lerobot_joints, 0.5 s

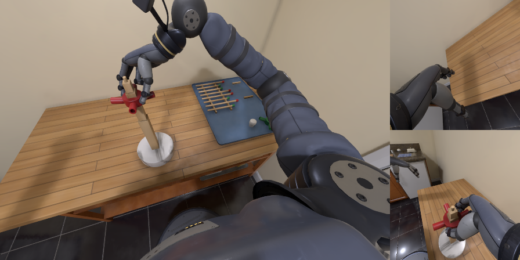R joints 81 36 -51 111 95 -75 48, 449 -5 292, -33 45 -83, 80 60 1, 48, tips 16 17 125, 21 79 125, 3 80 125, -10 40 66, -21 39 60. L joints 74 106 -50 127 93 -73 26, 380 420 234, 0 0 -100, -100 0 0, 96, tips 15 12 123, 21 -106 124, 4 -106 125, -13 -107 122, -28 -104 102. Torso joints 601. Base. Camera 119 -31 506, 56 -26 -78, -42 -91 0
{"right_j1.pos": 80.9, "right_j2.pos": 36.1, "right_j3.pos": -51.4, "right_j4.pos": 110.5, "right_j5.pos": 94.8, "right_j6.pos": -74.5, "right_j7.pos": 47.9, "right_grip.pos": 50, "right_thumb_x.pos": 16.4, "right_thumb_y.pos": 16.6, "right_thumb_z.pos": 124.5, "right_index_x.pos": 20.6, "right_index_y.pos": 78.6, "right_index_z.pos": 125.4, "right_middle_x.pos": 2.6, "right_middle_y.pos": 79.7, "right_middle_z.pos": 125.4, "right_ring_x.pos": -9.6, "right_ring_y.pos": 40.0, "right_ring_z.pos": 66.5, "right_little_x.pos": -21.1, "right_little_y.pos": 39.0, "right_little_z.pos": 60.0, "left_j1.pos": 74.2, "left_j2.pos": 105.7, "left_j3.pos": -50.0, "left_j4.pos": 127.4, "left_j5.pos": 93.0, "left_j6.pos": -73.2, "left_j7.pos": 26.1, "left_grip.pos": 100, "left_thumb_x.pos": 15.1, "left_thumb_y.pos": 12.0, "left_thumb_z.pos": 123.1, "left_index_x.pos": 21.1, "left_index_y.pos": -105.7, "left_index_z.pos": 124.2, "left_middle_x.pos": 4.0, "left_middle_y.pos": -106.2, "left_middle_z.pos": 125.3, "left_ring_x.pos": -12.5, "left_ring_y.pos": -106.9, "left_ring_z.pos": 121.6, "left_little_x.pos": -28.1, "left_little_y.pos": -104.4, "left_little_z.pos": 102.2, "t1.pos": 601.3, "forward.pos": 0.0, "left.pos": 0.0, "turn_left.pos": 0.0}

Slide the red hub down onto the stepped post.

{"right_j1.pos": 74.9, "right_j2.pos": 39.0, "right_j3.pos": -54.8, "right_j4.pos": 114.2, "right_j5.pos": 90.7, "right_j6.pos": -68.9, "right_j7.pos": 46.1, "right_grip.pos": 34, "right_thumb_x.pos": 17.2, "right_thumb_y.pos": 23.5, "right_thumb_z.pos": 123.6, "right_index_x.pos": 20.6, "right_index_y.pos": 72.9, "right_index_z.pos": 125.1, "right_middle_x.pos": 2.6, "right_middle_y.pos": 79.6, "right_middle_z.pos": 125.4, "right_ring_x.pos": -9.7, "right_ring_y.pos": 39.5, "right_ring_z.pos": 66.0, "right_little_x.pos": -20.8, "right_little_y.pos": 39.0, "right_little_z.pos": 60.3, "left_j1.pos": 74.4, "left_j2.pos": 105.4, "left_j3.pos": -49.5, "left_j4.pos": 127.1, "left_j5.pos": 93.3, "left_j6.pos": -73.9, "left_j7.pos": 26.0, "left_grip.pos": 100, "left_thumb_x.pos": 15.1, "left_thumb_y.pos": 12.0, "left_thumb_z.pos": 123.1, "left_index_x.pos": 21.1, "left_index_y.pos": -105.7, "left_index_z.pos": 124.2, "left_middle_x.pos": 4.0, "left_middle_y.pos": -106.2, "left_middle_z.pos": 125.3, "left_ring_x.pos": -12.5, "left_ring_y.pos": -106.9, "left_ring_z.pos": 121.6, "left_little_x.pos": -28.1, "left_little_y.pos": -104.4, "left_little_z.pos": 102.2, "t1.pos": 598.1, "forward.pos": -0.1, "left.pos": 0.0, "turn_left.pos": 0.0}
